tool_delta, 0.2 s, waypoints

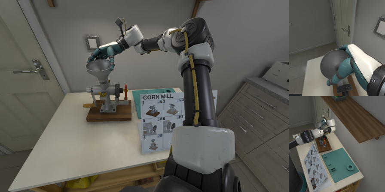R -198 213 486, -27 72 -64, -92 0 39, 96, tips 15 -19 120, 22 113 120, 4 113 122, -12 107 121, -28 105 102. Base. Head -52 34. Camera 549, 5 62 78, 100 -8 0

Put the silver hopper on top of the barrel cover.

R496500497500505500500t499513503i498479506m500489502r503494501l500500501 B500500500
